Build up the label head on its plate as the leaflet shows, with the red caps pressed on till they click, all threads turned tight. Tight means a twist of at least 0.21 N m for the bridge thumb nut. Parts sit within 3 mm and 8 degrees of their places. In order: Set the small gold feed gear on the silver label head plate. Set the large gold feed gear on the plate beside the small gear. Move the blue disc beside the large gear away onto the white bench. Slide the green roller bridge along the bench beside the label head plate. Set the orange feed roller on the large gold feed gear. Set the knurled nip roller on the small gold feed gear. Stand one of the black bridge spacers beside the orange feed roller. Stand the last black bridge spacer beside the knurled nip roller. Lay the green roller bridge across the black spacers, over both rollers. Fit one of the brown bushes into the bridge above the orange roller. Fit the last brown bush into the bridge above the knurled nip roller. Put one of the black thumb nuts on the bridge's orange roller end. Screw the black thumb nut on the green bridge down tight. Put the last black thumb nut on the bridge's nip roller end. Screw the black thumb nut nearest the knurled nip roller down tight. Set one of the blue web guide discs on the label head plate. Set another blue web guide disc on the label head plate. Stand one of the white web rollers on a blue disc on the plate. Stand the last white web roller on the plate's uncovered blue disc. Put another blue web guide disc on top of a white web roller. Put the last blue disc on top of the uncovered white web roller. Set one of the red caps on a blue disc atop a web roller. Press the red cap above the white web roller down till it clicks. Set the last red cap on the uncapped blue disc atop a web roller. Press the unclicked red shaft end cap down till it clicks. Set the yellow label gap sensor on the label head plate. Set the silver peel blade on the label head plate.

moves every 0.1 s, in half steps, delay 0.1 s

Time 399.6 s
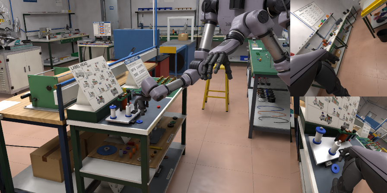C518 R490643611493600498472500596032t515514610i524578611m505544574r489540566l473538559e575580619 L566561492497598479590512541096t515512623i526395624m505394625r484394622l460398603e649571498

R503532540500534500500
R502530532501528498500
R501528522501520498500
R499522513500510500500
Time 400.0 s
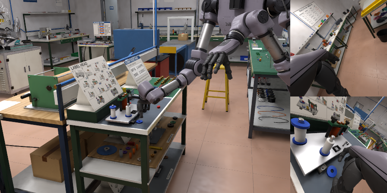C518 R491650619493600500495500600032t515514610i524578611m505544574r489540566l473538559e569579621 L566561492497598479590512541096t515512623i526395624m505394625r484394622l460398603e649571498

R500516507500504500500
R501508503500502500500
R500502500
hold
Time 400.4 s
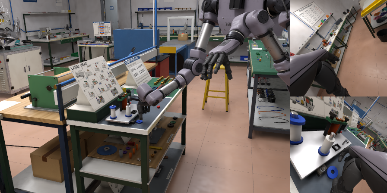C518 R491653620493600500498500600032t515514610i524578611m505544574r489540566l473538559e567578622 L566561492497598479590512541096t515512623i526395624m505394625r484394622l460398603e649571498

hold
hold
R500520500
R500540500
R500542500
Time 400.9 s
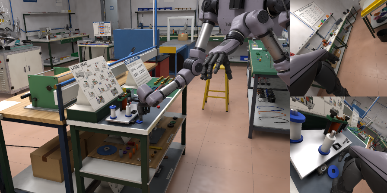C518 R491654621493600500498500600032t515514610i524578611m505544574r489540566l473538559e566578621 L566561492497598479590512541096t515512623i526395624m505394625r484394622l460398603e649571498

R499530502
R499516502
R500506500
Rt500504499i499497499
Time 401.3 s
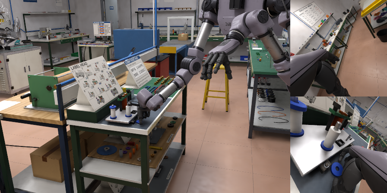C518 R491661621493600500498500600032t515514609i524578610m505544574r489540566l473538559e563576620 L566561492497598479590512541096t515512623i526395624m505394625r484394622l460398603e649571498

Rt500507499i499493499
Rt500510499i499490499
Rt500502500i500498500
Rt501504499i500497499m500500498r500500498l500500499
Rt501505499i500495498m500500497r500500497l500500497
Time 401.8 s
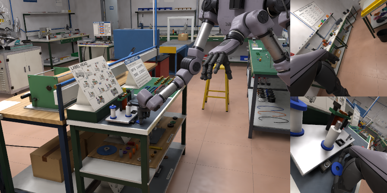C518 R491661621493600500498500600022t515521608i523571609m505544574r489540566l473538559e563576619 L566561492497598479590512541096t515512623i526395624m505394625r484394622l460398603e649571498

Rt501506499m500500497
Rt500506499i499494498m500500497r500500497
Rt500506499m500500497r500500497l500500498
Rm500500497l500500498
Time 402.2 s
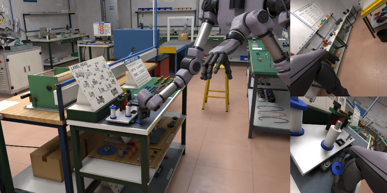C518 R491661620493600500498500600021t516522608i523571609m505544571r489540563l473538557e563576619 L566561492497598479590512541096t515512623i526395624m505394625r484394622l460398603e649571498

Rm500500497r500500497l500500498
R502492501m500500497l500501498
R502474501
R499448502t501505499i500495499m500500497r500501497l500501498
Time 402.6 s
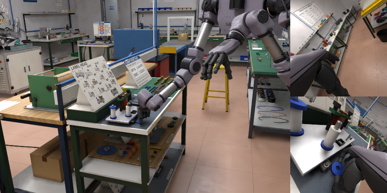C518 R491661621493600500498500600021t515522608i523571609m505544567r489540560l473538555e563576620 L566561492497598479590512541096t515512623i526395624m505394625r484394622l460398603e649571498

R493420503t501503500i500497500r500501498l500501498
R483402508i500496499m500501498r500501499
R472396515501500498500t501504499i500495499r500502499l500501499
R463404522t501505498i500494498m500501499
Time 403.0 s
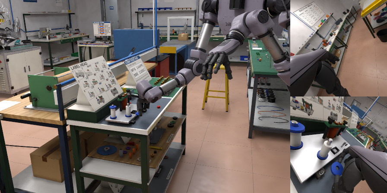C518 R490648621493600499498500600021t515522608i523571609m505544564r488541557l473539552e568579623 L566561492497598479590512541096t515512623i526395624m505394625r484394622l460398603e649571498

R457422523t501506498
R462448523i499494498
R470472519t501507499i499493498
R478486512t501504500i500495499
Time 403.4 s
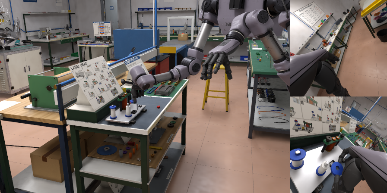C518 R483630626493600500498500600021t515522608i523571609m505545563r488543556l472540551e563577627 L566561492497598479590512541096t515512623i526395624m505394625r484394622l460398603e649571498

R490496505t501503500i500497500m500500501
R496500502i500497499m500499502r500499502l500500501
R499500502m500499503
Rr500499502l500499502
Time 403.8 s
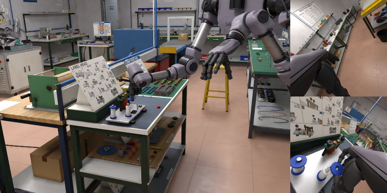C518 R479627628494600500498500600022t515522609i523571610m505545564r488543557l472540552e560576628 L566561492497598479590512541096t515512623i526395624m505394625r484394622l460398603e649571498

hold
hold
R488508500
R479516499501500503500
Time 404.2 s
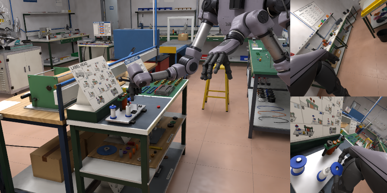C518 R479627628494600500498500600021t515521609i523571609m505544566r488542558l473539554e560576628 L566561492497598479590512541096t515512623i526395624m505394625r484394622l460398603e649571498

R477516500
R483514501499500502500r500500501
R490512501m500500501
R496512500
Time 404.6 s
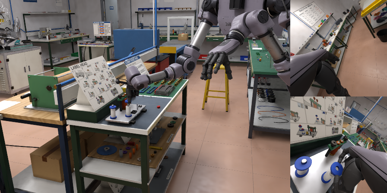C518 R474631628492600500498500600021t515521609i523571609m505544566r488542559l473539554e557575626 L566561492497598479590512541096t515512623i526395624m505394625r484394622l460398603e649571498

R501510498
R501508498
R500508500
R500508500
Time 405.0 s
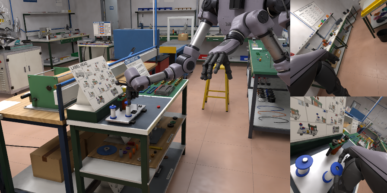C518 R474633628492600500498500600021t515521609i523571609m505544567r488542559l473539554e556574626 L566561492497598479590512541096t515512623i526395624m505394625r484394622l460398603e649571498

R500506500
hold
hold
hold
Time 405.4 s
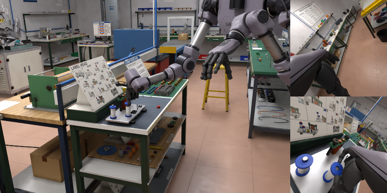C518 R474634628492600500498500600021t515521609i523571609m505544567r488542559l473539554e556574626 L566561492497598479590512541096t515512623i526395624m505394625r484394622l460398603e649571498

R500506500
R500512500
R500514500
R500512500t500503499i500498499
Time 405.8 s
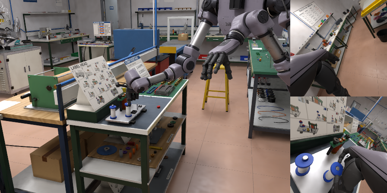C518 R474636628492600500498500600021t515521609i523571609m505544567r488542559l473539554e556574626 L566561492497598479590512541096t515512623i526395624m505394625r484394622l460398603e649571498

Rt500501500i500499500
R500502500t500499500i500501500
hold
Rt500499500i500501500
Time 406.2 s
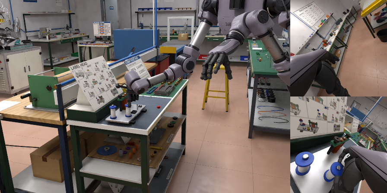C518 R474637628492600500498500600023t515520609i523572610m505544567r488542559l473539554e556574625 L566561492497598479590512541096t515512623i526395624m505394625r484394622l460398603e649571498

Rt500499500i500501500
Rt500496501i500503500
Rt500495500i500505500m500500502r500499502l500499502
Rm500499504r500499504l500499504
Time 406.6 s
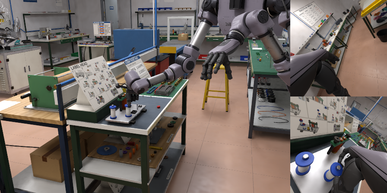C518 R474637628492600500498500600027t515518609i523574610m505544567r488542559l473539554e556574625 L566561492497598479590512541096t515512623i526395624m505394625r484394622l460398603e649571498

Rm500500505r500499505l500499504
Rm500500505r500499504l500500503
Rt501500500l500500502
Rr500500502
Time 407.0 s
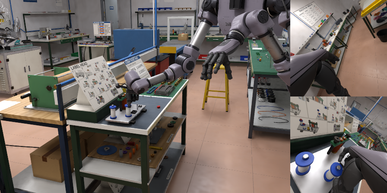C518 R474637628492600500498500600031t515515609i524578610m505544573r489540565l473538558e556574625 L566561492497598479590512541096t515512623i526395624m505394625r484394622l460398603e649571498

Rr500500501l500500501
hold
R499498502
R500480500
R500458500
R500448500
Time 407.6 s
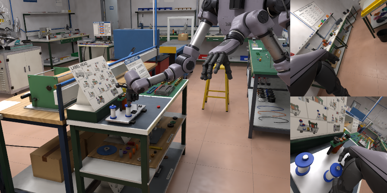C518 R474635628492600500498500600031t516515609i524578610m505544574r489540566l473538559e556574626 L566561492497598479590512541096t515512623i526395624m505394625r484394622l460398603e649571498

R499450502
R500468500
hold
hold
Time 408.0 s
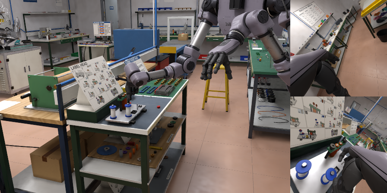C518 R474626628492600500498500600031t516515609i524578610m505544574r489540566l473538559e557575627 L566561492497598479590512541096t515512623i526395624m505394625r484394622l460398603e649571498

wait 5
R499500502
hold
hold
hold
Rt500500501i500501502m500500501
Rt500497507i500507509m500501512
Rt499487514i501517515m500513534
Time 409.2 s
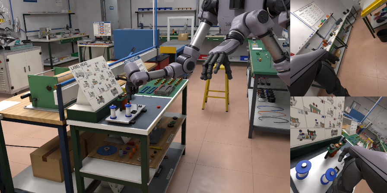C518 R474626628492600500498500600031t516515609i524578610m505544574r489540566l473538559e556575627 L566561492497598479590512541096t515512623i526395624m505394625r484394622l460398603e649571498

Rt499477513i502522512m500543547
Rt500477507i501517506m500557538
Rm500549517
Ri500504499
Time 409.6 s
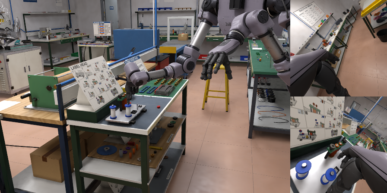C518 R474626628492600500498500600082t515494624i526601625m505580623r489540566l473538559e556575627 L566561492497598479590512541096t515512623i526395624m505394625r484394622l460398603e649571498

Rm500510499
hold
hold
hold
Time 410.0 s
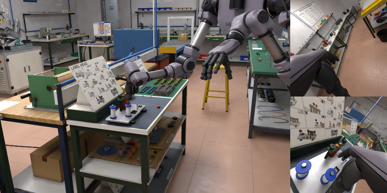C518 R474626628492600500498500600096t515488623i526605624m505606625r489540566l473538559e556575627 L566561492497598479590512541096t515512623i526395624m505394625r484394622l460398603e649571498

R514504516500494500500t500506501i499494501m500498500
R530510535500490500500t500510501i499491501m500495500
R548516558501484498500t500512501i499488501m500491500
R559518572502480497500t500511500i499489500m500490500
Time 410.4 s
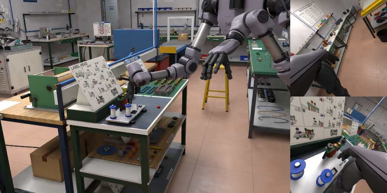C518 R478627633492600499493500600090t515495624i525598625m505603625r489540566l473538559e560577631 L566561492497598479590512541096t515512623i526395624m505394625r484394622l460398603e648571498

R566522579502478497500t500511500i499489500m500489500
R569524583502478497500t500511500i499490500m500489500
R570526584502478497500t500511500i499490500m500489500
R569526583504476498500t500511500i499489500m500489500
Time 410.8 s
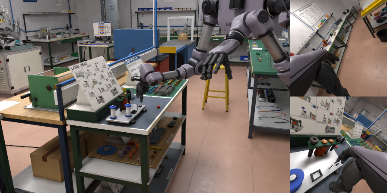C518 R492632649495600500477499597063t515509624i524584625m505589625r489540566l473538559e576582649 L566561492497598479590512541096t515512623i526395624m505394625r484394622l460398603e649571498

R568526580504476498500t500511500i499490500m500489500
R567528577504478498500t500503500i500495500m500489500
R568532580504478498500t500502500i500496500m500495500
R566536579504478498500t500502500m500495500
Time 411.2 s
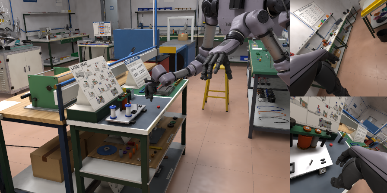C518 R507637666496600502461497592041t515519624i523574625m505576625r489540566l473538559e592579669 L566561492497598479590512541096t515512623i526395624m505394625r484394622l460398603e649571498

R558536569501482498500i500498500m500499500
R544532554501486498500t499500500m500499500
R530530535503490499500t499500500
R516524519t500501500m500499500
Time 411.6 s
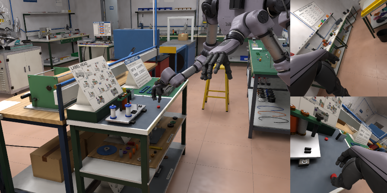C518 R518645680498600503450496586038t515520624i523572625m505574625r489540566l473538559e604571685 L566561492497598479590512541096t515512623i526395624m505394625r484394622l460398603e649571498

R507516507500498500500
R502508504
hold
hold
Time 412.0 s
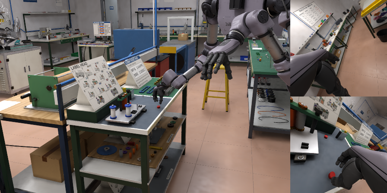C518 R520648681497600504448496586036t515521624i523572625m505573625r489540566l473538559e605570686 L566561492497598479590512541096t515512623i526395624m505394625r484394622l460398603e649571498

hold
R501520498
R504538498
R507540497
R504528498
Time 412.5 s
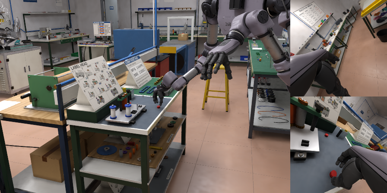C518 R520652681498600504449496586036t515521624i523572625m505573625r489540566l473538559e605572683 L566561492497598479590512541096t515512623i526395624m505394625r484394622l460398603e649571498

R502514501
hold
R500500500
Rt500501500i500499500m500498500
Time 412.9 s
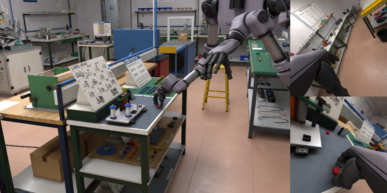C518 R521655681497600504449496586036t515521624i523572625m505573625r489540566l473538559e605573681 L566561492497598479590512541096t515512623i526395624m505394625r484394622l460398603e649571498

Rt500505500i500495500m500495500
Rt500508500i499492500m500492500
Rt500511500i499489500m500490500
Rt500502500i500499500m500499500
Rt500508498i500496499m500496499r500500499l500500499
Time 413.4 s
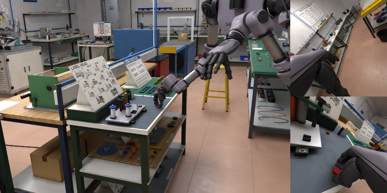C518 R521655681497600504449496586021t515528624i522564625m505565625r489540566l473538559e605573681 L566561492497598479590512541096t515512623i526395624m505394625r484394622l460398603e649571498

Rt501516495i499493497m500493497r500500497l500500497
Rt502521493i499488497m500489496
Ri499489497r500500497
Rr500500497l500500498
